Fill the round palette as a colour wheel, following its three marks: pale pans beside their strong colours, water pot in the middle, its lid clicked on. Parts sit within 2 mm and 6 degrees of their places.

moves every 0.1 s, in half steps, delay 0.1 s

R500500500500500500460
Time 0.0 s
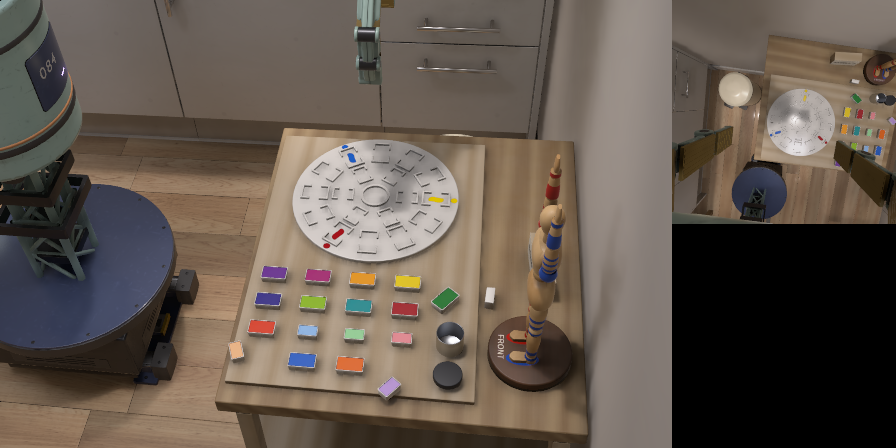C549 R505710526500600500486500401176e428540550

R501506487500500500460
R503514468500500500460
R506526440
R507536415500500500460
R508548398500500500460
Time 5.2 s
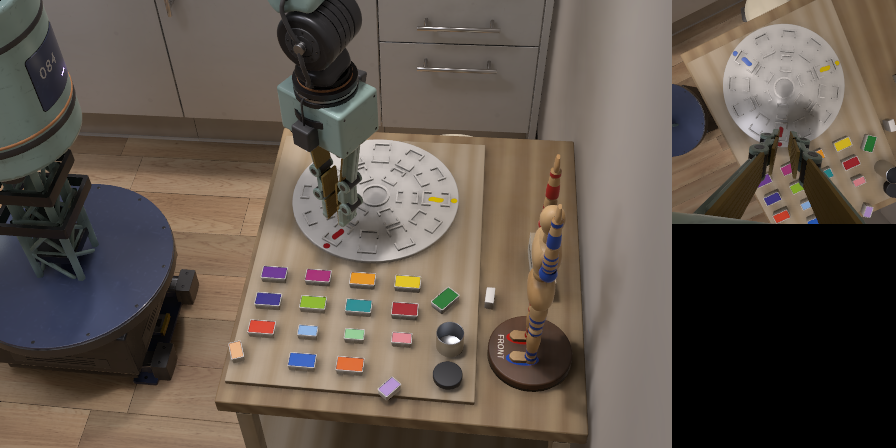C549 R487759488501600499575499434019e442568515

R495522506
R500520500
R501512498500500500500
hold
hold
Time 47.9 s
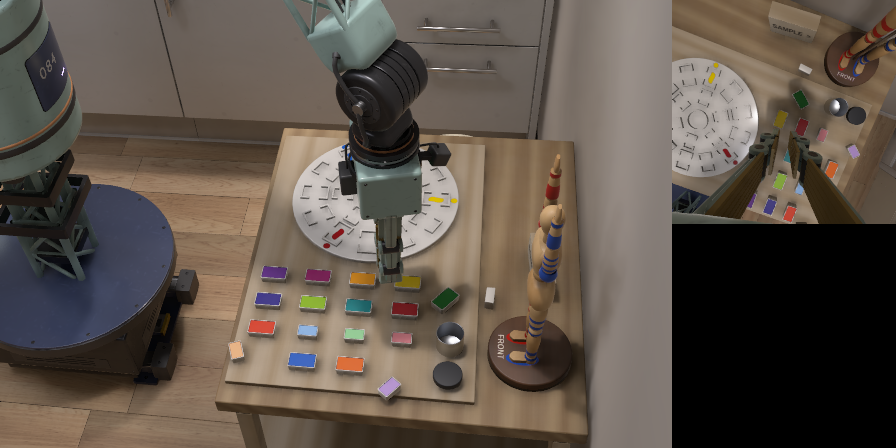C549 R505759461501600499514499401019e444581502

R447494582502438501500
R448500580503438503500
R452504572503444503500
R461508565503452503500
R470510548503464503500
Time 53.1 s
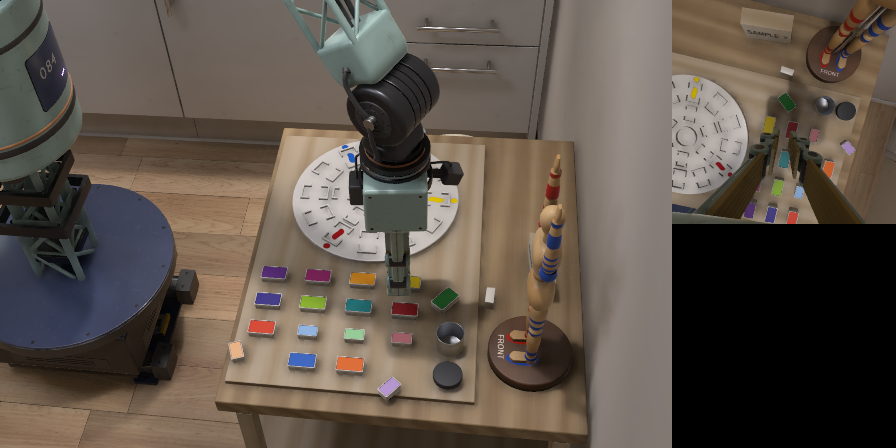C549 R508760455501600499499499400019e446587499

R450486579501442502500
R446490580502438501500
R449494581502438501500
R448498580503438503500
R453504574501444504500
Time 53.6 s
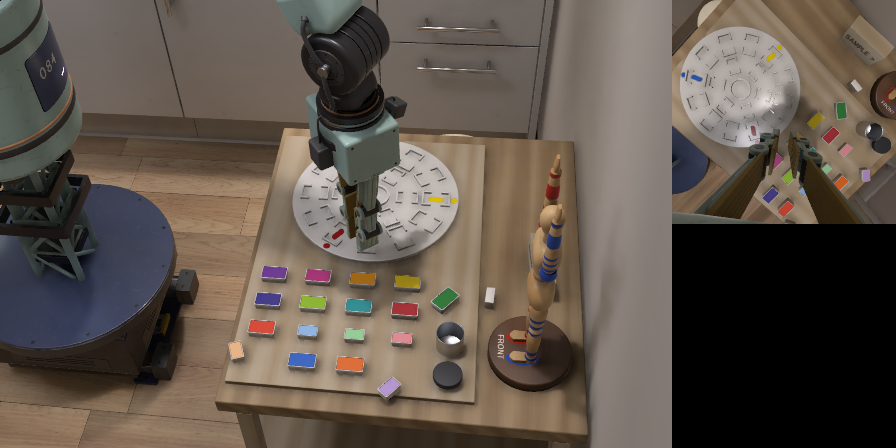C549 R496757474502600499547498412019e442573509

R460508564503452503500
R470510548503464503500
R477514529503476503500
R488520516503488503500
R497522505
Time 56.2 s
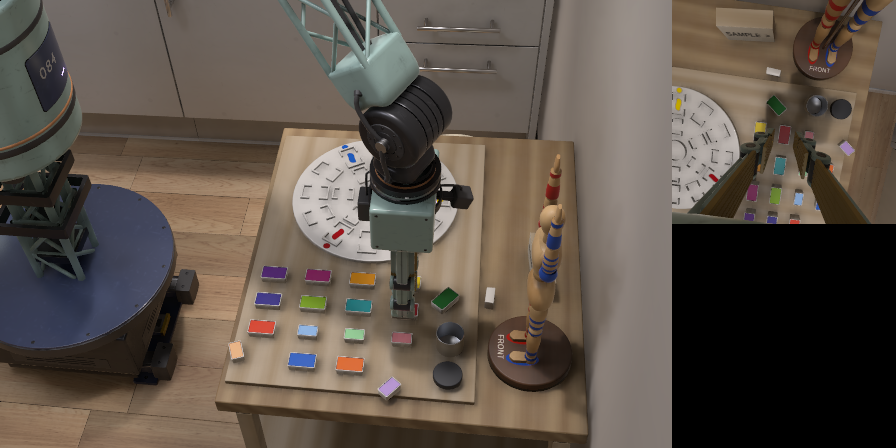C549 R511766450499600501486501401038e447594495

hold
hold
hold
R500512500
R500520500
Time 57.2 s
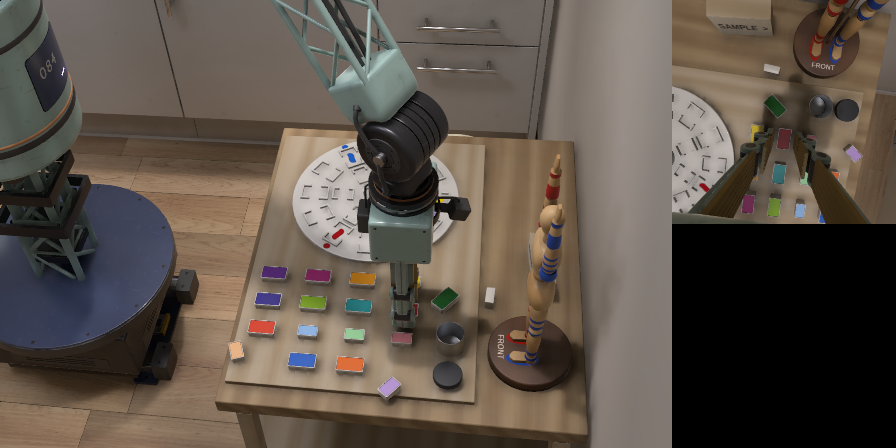C549 R511771450500600500486500401038e449597494

hold
R500500500500500500481
hold
hold
hold
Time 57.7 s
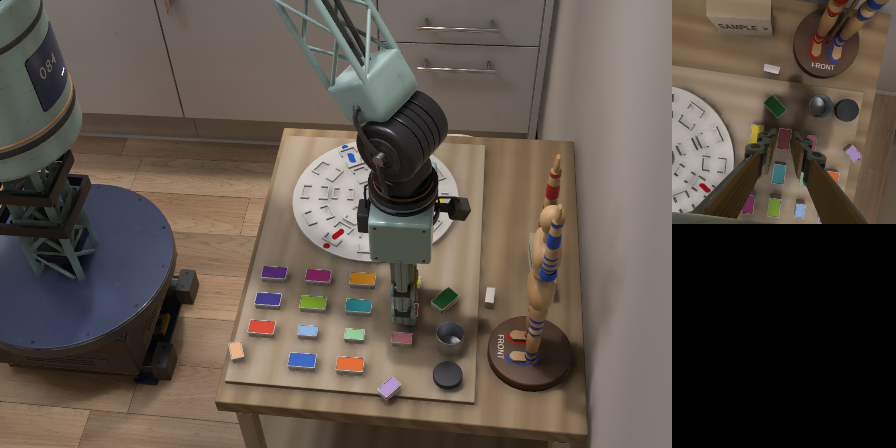C549 R511771449500600500486500401023e449597494

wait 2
R500498500500500500494
R500480500
R499462502500498500500
R490460515500488500500
R480474533501476502500
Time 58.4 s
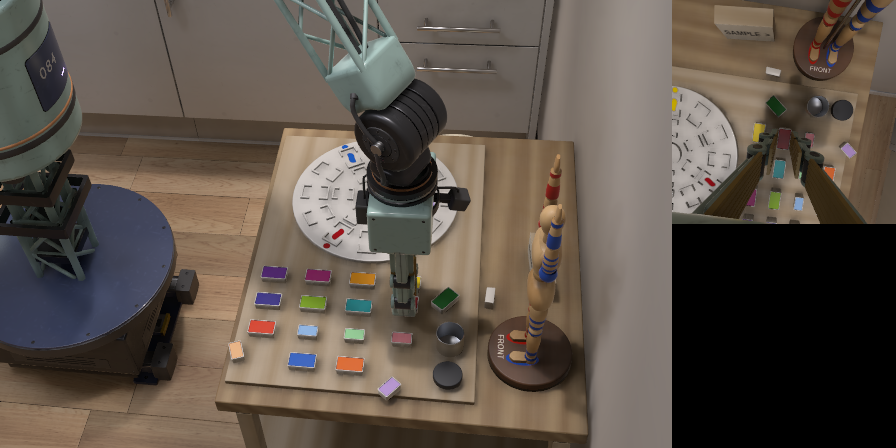C549 R511767450501600500487500401023e448593495

R466482554501460502500
R456482571501448502500
R450486579501442502500
R447490582501438504500
R447496582504438505500
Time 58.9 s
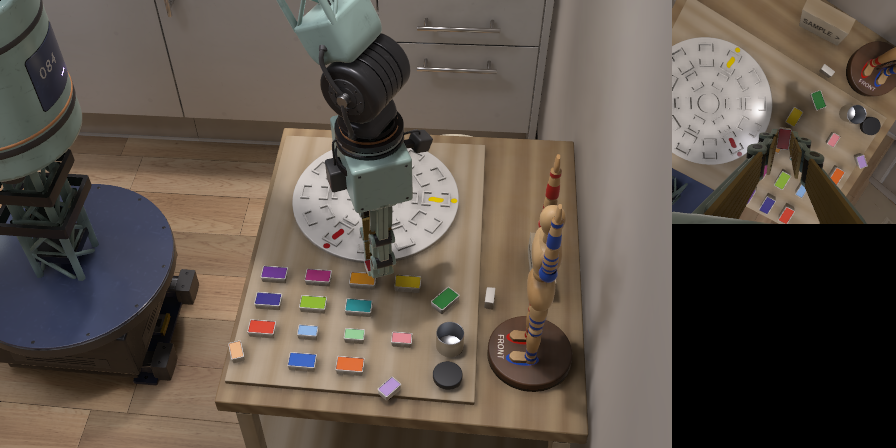C549 R500761467501600498531498405023e444580503

R449498581503438503500
R453504574503444503500
R458508564503452503500
R468512547504464505500
R480514531503476503500
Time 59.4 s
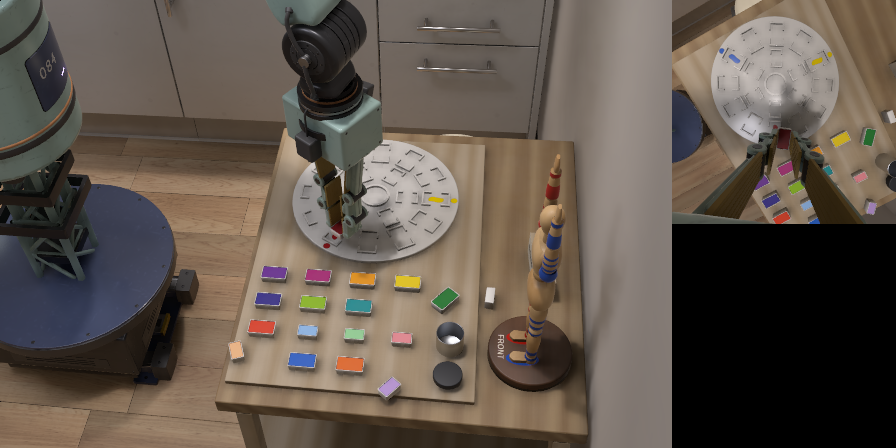C549 R488762486501600499573498432023e443571513

R492518515502488501500
R497522505
R500518500
R500512500
hold
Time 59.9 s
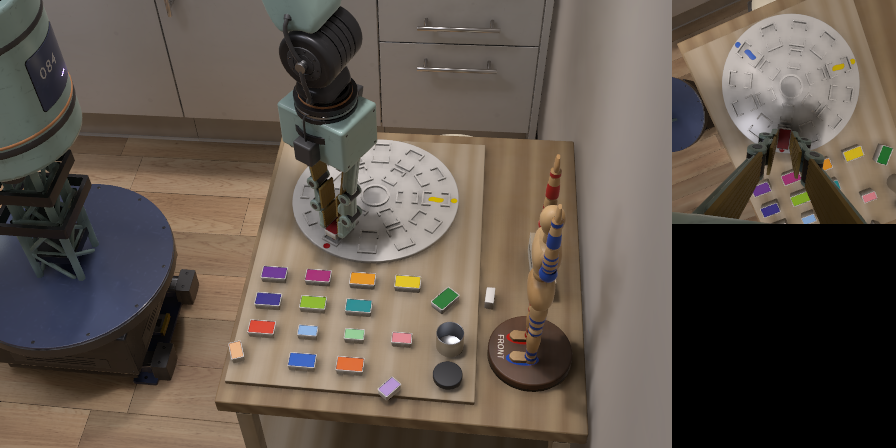C549 R486766489500600500579500438023e445574513

hold
hold
hold
R500502500
R500504500
R500510500
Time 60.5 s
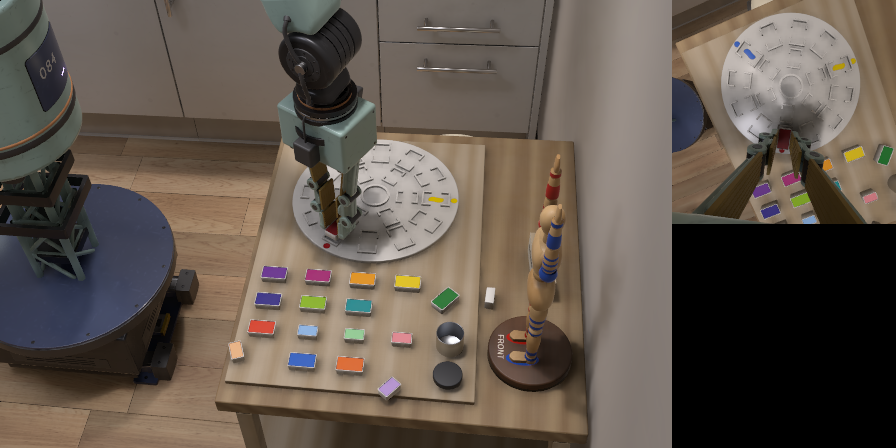C549 R486767489500600500579500438023e445574513

R500514500
hold
hold
hold
R500502500500500500515
hold
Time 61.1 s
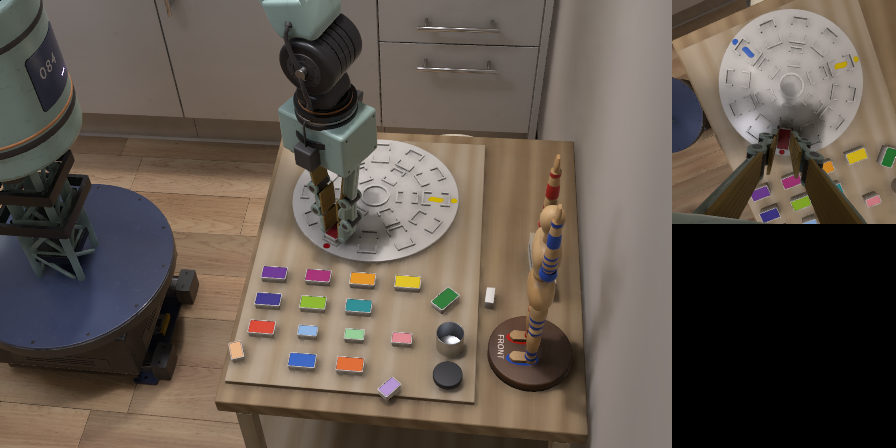C549 R486769489500600500579500438023e446576512

hold
hold
hold
hold
R500496500
R500480500
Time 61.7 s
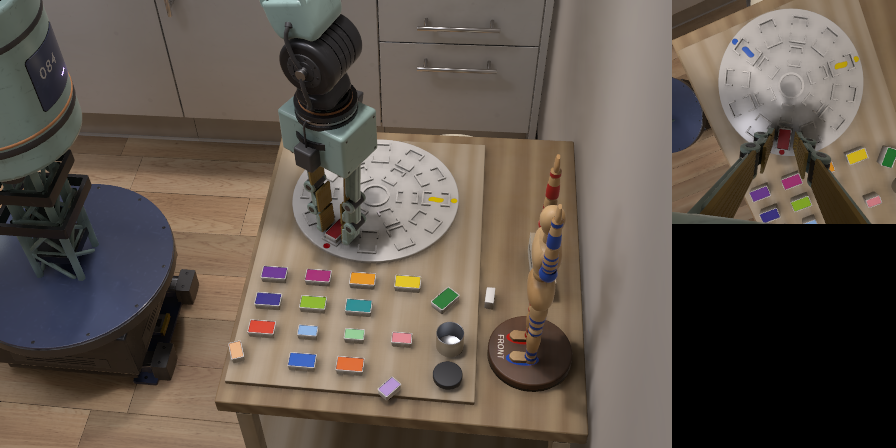C549 R486769489500600500579500438038e446576512

R497466497500502500500
R487466483500512500500
R477476463500524500500
R461484438500540500500
R450486421500552500500
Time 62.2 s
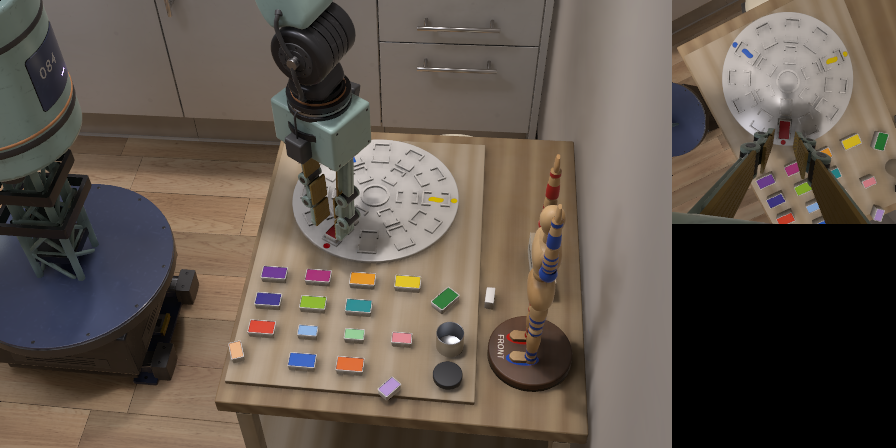C549 R484763487500600500575499434038e442571511

R442490408502558501500
R442494406501562502500
R439500405499562502500
R440506409498562501500
R447510416498556501500
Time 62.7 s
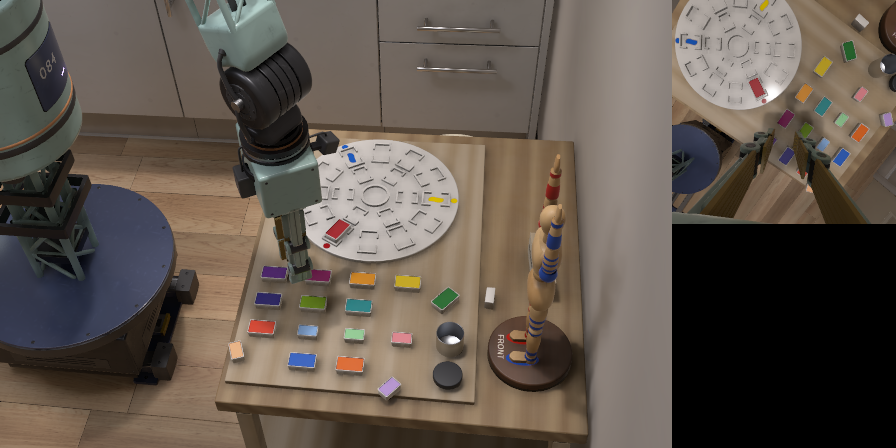C549 R469760462500600501527501404038e429570495

R454514426498548501500
R466518445497536503500
R475522464497524503500
R489522484496512501500
R496522495
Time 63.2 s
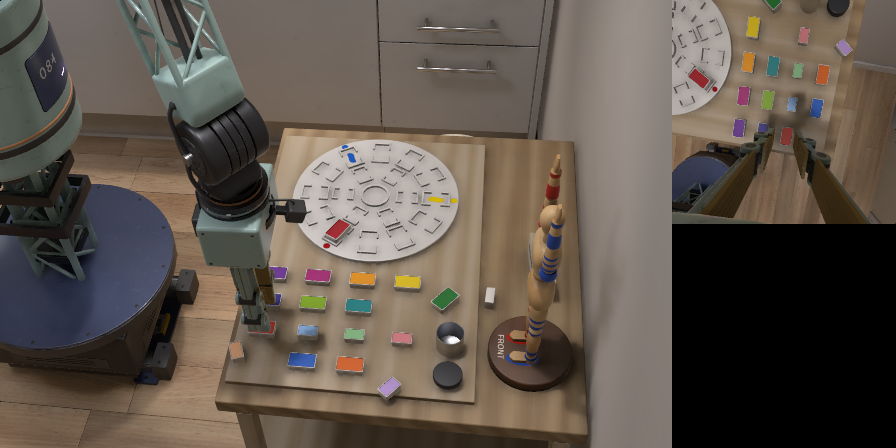C549 R458764445500600501487501401038e421574482

R501514502
R502506501
hold
hold
R500510500
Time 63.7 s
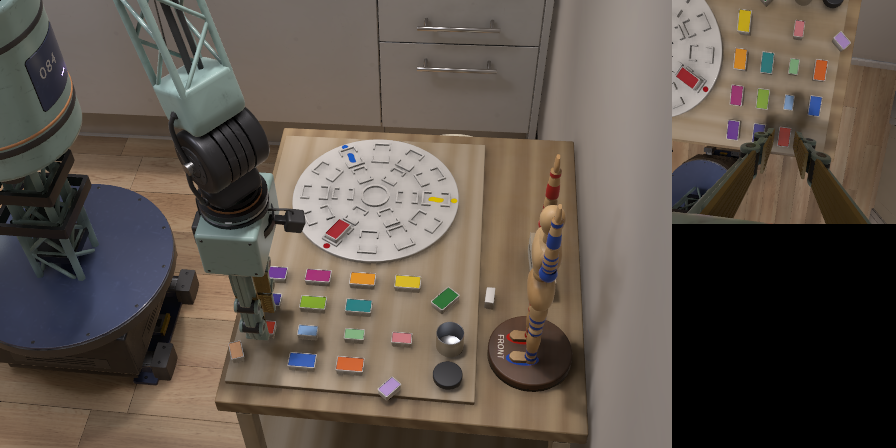C549 R457767444500600500486500401038e422576481

R500518500
R500520500
R500512500
R500506500
hold
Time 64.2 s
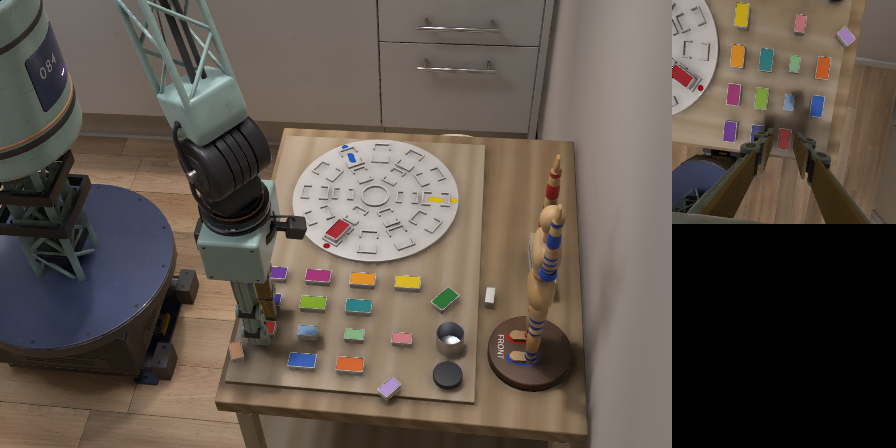C549 R457771444500600500486500401038e423579480

hold
hold
R500500500500500500481
hold
hold
hold
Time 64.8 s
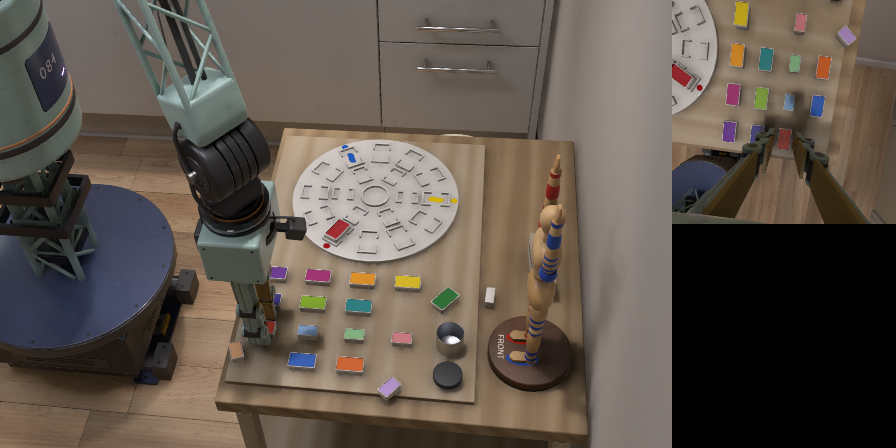C549 R457771444500600500486500401028e424579480

hold
hold
R500488500500500500494
R500470500
R506460507500506500500
R517468516501518502500
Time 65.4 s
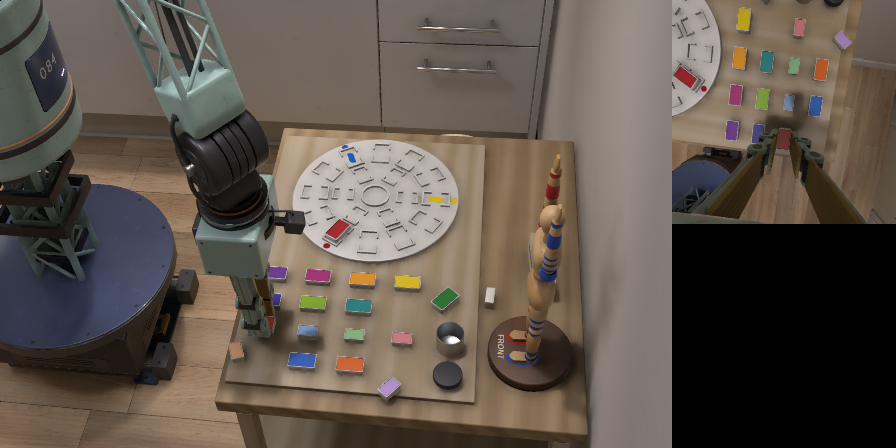C549 R457767444501600499485500401023e423577481

R531480528501534502500
R546484543501548502500
R555484553500558500500
R558486556502562499500
R558490558502564499500
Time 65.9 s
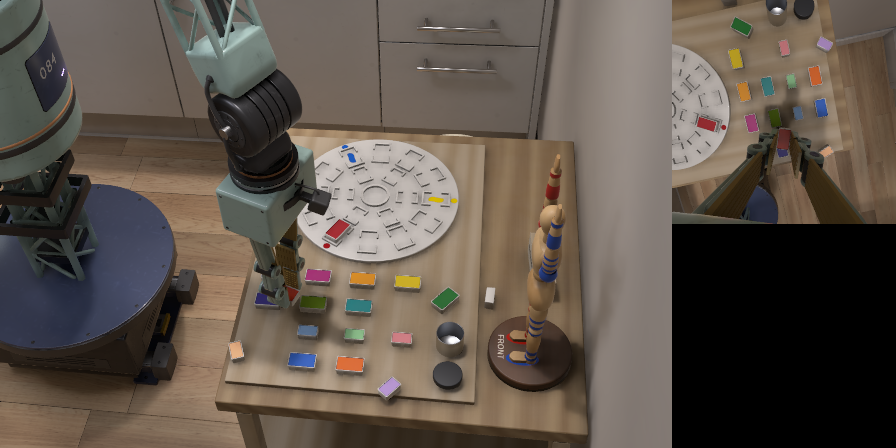C549 R468762454499600499447499415023e427572490

R558492558501564498500
R558496558501564498500
R558498558501564498500
R558502558501566498500
R558504556501566498500
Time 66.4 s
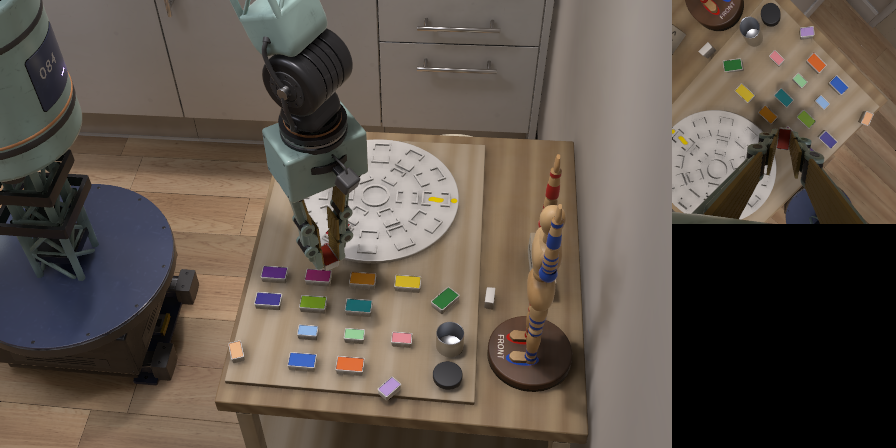C549 R484760470499600499408499460023e437572502

R557506552501560498500
R552510550502554499500
R541510540501544498500
R529512527501532498500
R515514515501518498500
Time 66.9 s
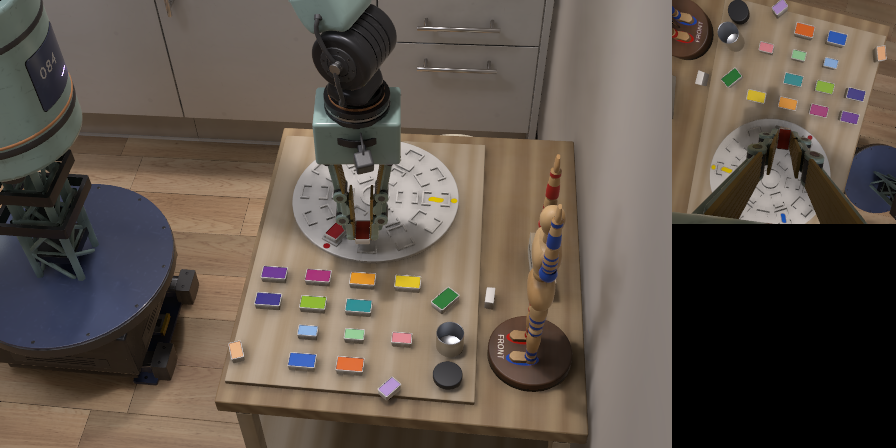C549 R496762482499600499400499506023e446575512

R506520507
R501520502
R500516500
R500508500
hold
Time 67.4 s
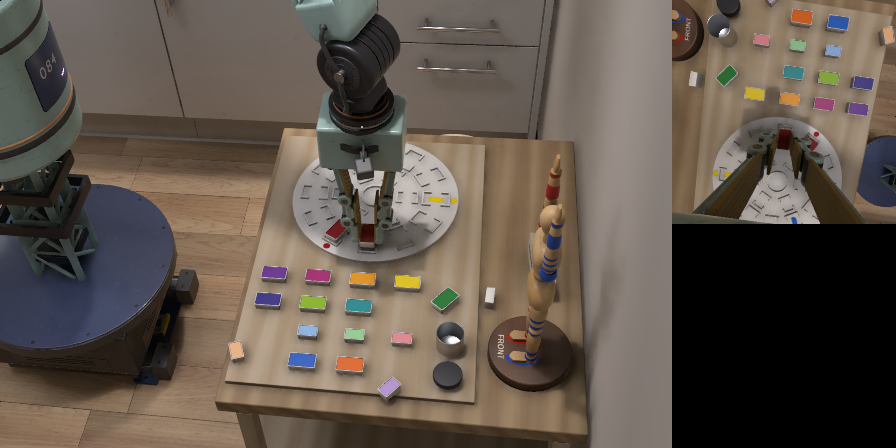C549 R498767484500600500401500513023e449579512

R500500500500502500500
hold
hold
R499500498
R499504498
R499510498
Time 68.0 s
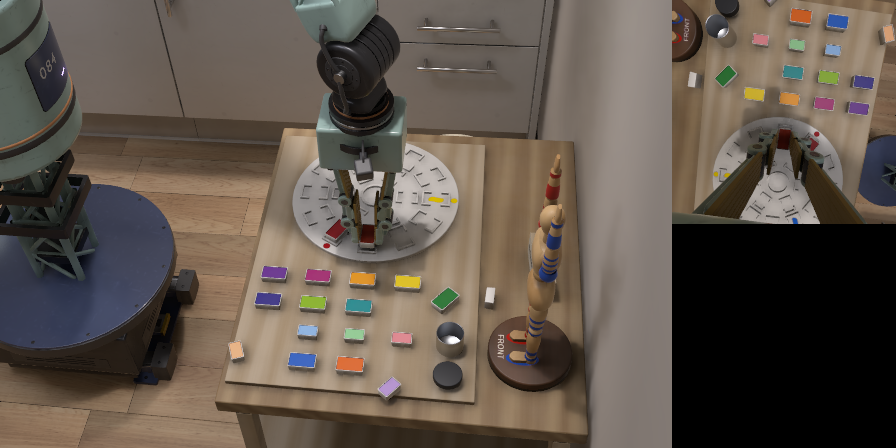C549 R498767484500600500401500514023e449579512

R500514500
hold
hold
hold
R500502500
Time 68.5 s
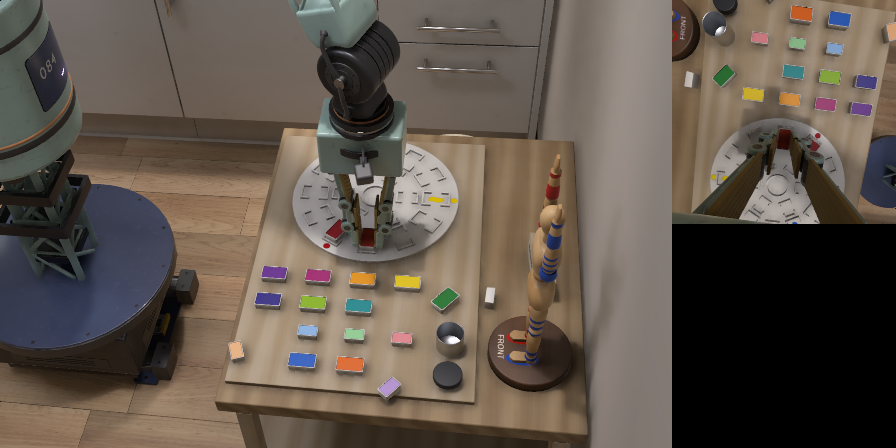C549 R498769483500600500401500514023e450581512

hold
hold
R500500500500500500515
hold
hold
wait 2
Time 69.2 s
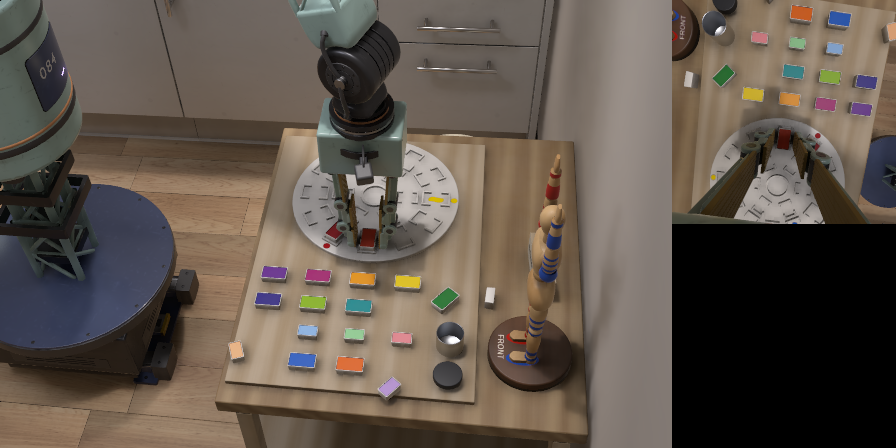C549 R498769483500600500401500514038e450581512

hold
R500490500
R500474500
R498464492500492500500
R498472478500482500500
R494482456500468500500
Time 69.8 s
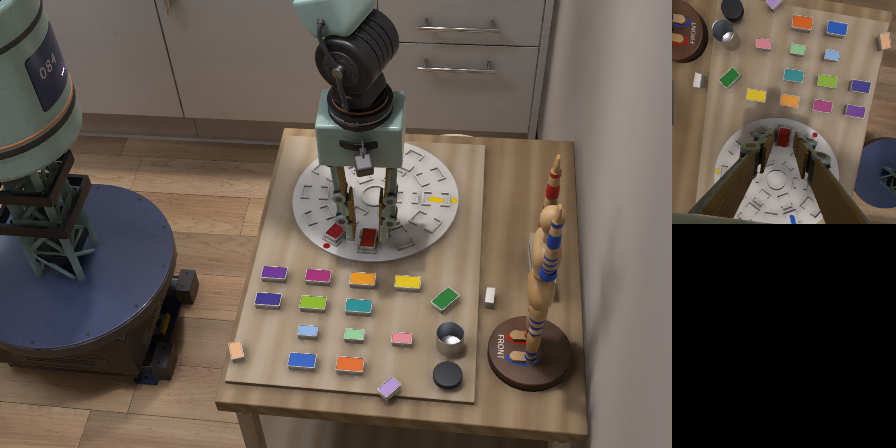C549 R498764483500600500401500512038e448577512

R491488438500452500500
R489488424500442500500
R489490418500436500500
R488494416500434500500
R488496416500434500500
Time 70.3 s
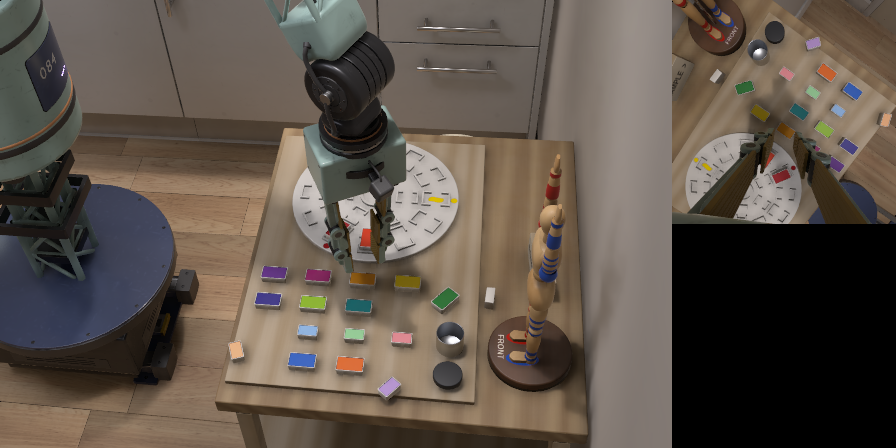C549 R495760464500600500408500462038e442577503

R489498418498436501500
R489500418498436499500
R489504418498436499500
R488510416498436499500
R490512422498438499500
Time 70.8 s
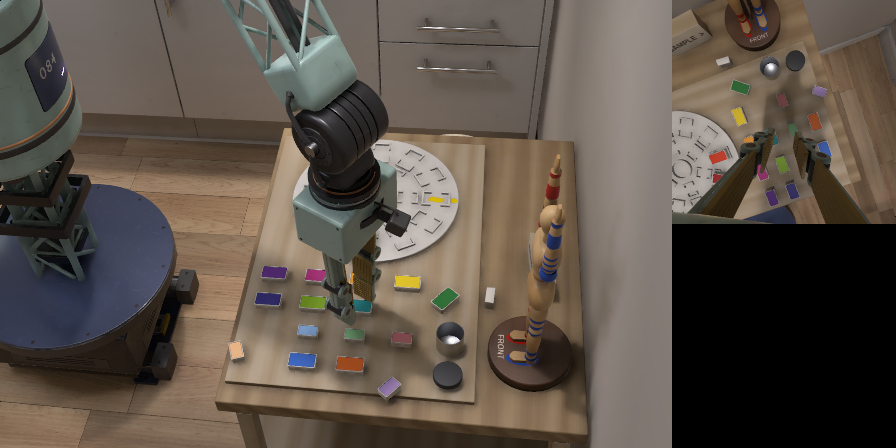C549 R493760444500600501441501419038e437583490

R490512430498444499500
R492516444496456499500
R495516460496470499500
R498518478496482499500
R499522490
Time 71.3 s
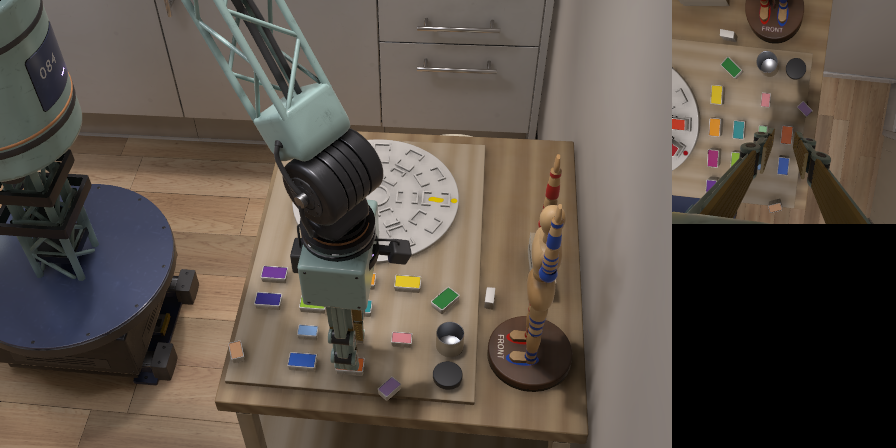C549 R490764428500600501483501402038e434591481

R500518500
R501510502
hold
R500500500500500500500
hold
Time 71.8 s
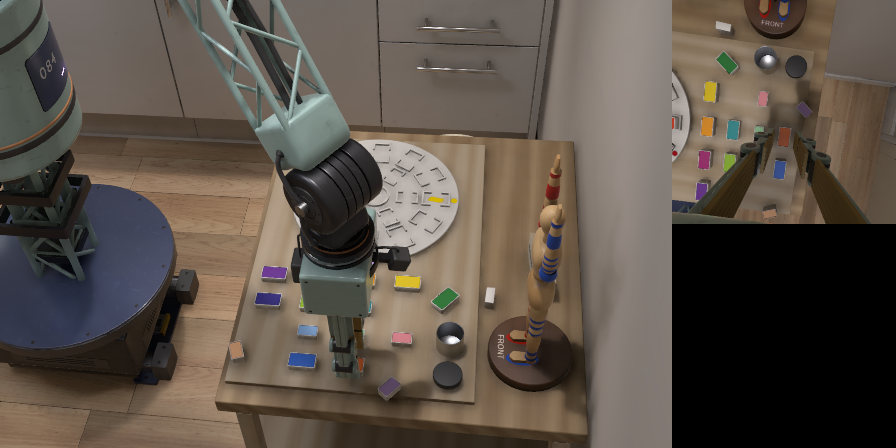C549 R490767426500600500486500401038e434593480

hold
R500510500
R500518500
R500520500
R500514500
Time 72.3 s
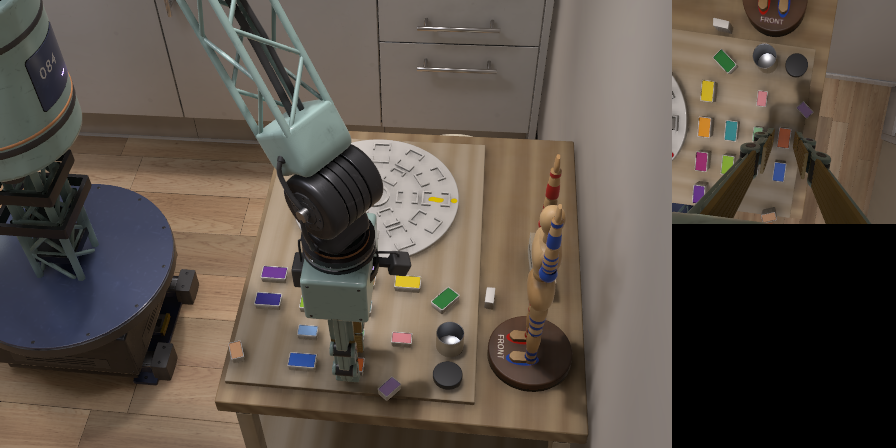C549 R490769426500600500486500401038e435595479

hold
hold
hold
hold
R500500500500500500481
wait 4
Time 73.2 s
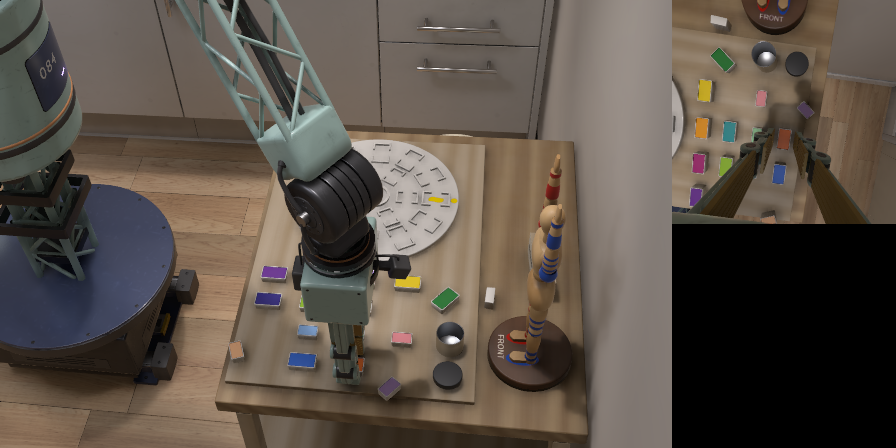C549 R490771426500600500486500401038e435596479

hold
hold
hold
R500498500
R500480500500500500494
R501462504500502500500
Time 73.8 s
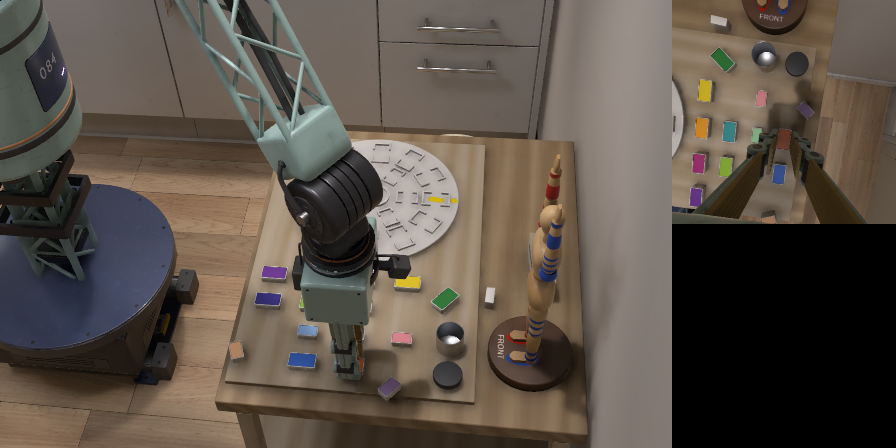C549 R490771426500600500486500401023e435596479

R507458523500512500500
R516470547501524502500
R529476579501540502500
R539478605501552502500
R543482619501558502500
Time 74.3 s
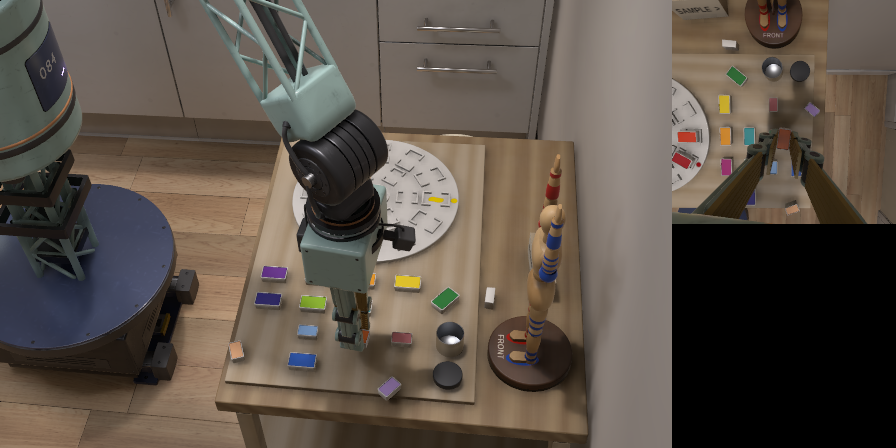C549 R493762436501600500469500405023e436587486

R544488623502560501500
R544496623504562499500
R543500621504562499500
R538506612504556499500
R534512596504548501500
